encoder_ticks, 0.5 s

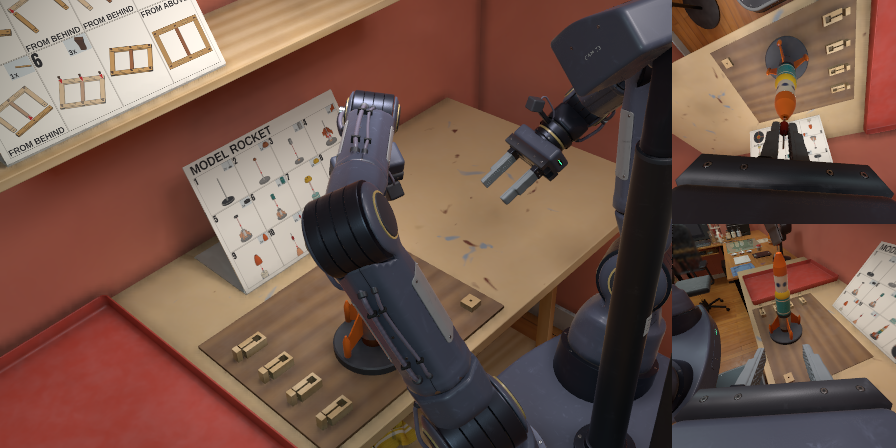R joints -18 13 -60 112 48 82 45, 374 -256 279, 26 81 -53, 95 -31 0, 52. L joints -16 23 29 91 -34 66 27, 458 5 351, 31 -14 -94, 42 91 0, 12. Torso joints 538. Base. Camera -367 759 1167, 61 -51 -61, -69 -72 -8
1847,2190,1361,3328,2596,2977,2559,52,1869,2311,2374,3080,1658,2803,2357,12,538,0,0,2048

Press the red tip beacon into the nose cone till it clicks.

1847,2190,1361,3328,2596,2977,2559,52,1871,2315,2370,3090,1653,2788,2361,0,538,0,0,2048
